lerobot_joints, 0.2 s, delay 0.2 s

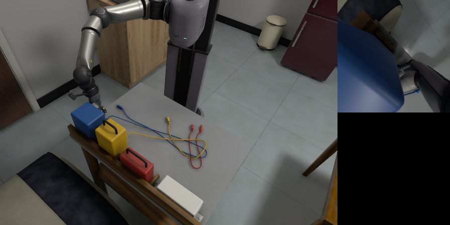R joints 93 42 63 66 127 56 -59, 603 -159 42, 29 82 -48, -23 -43 -87, 3, tips 13 36 101, 20 52 107, 5 51 106, -8 34 56. Torso joints 706. Base. Camera 1119 276 788, -65 -19 -73, -36 93 7
{"j1.pos": 92.8, "j2.pos": 41.9, "j3.pos": 62.8, "j4.pos": 65.6, "j5.pos": 127.1, "j6.pos": 56.1, "j7.pos": -58.6, "grip.pos": 4, "thumb_x.pos": 13.0, "thumb_y.pos": 36.4, "thumb_z.pos": 101.2, "index_x.pos": 20.4, "index_y.pos": 52.3, "index_z.pos": 106.7, "middle_x.pos": 5.1, "middle_y.pos": 51.4, "middle_z.pos": 106.2, "ring_x.pos": -8.3, "ring_y.pos": 33.7, "ring_z.pos": 55.7, "t1.pos": 706.3, "forward.pos": 0.0, "left.pos": 0.0, "turn_left.pos": 0.0}

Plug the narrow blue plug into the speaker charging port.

{"j1.pos": 92.4, "j2.pos": 41.4, "j3.pos": 63.1, "j4.pos": 64.1, "j5.pos": 127.5, "j6.pos": 56.6, "j7.pos": -59.3, "grip.pos": 0, "thumb_x.pos": 14.1, "thumb_y.pos": 43.9, "thumb_z.pos": 97.9, "index_x.pos": 19.5, "index_y.pos": 46.8, "index_z.pos": 105.4, "middle_x.pos": 4.9, "middle_y.pos": 47.5, "middle_z.pos": 105.4, "ring_x.pos": -8.3, "ring_y.pos": 33.7, "ring_z.pos": 55.8, "t1.pos": 706.3, "forward.pos": 0.1, "left.pos": 0.0, "turn_left.pos": 0.0}
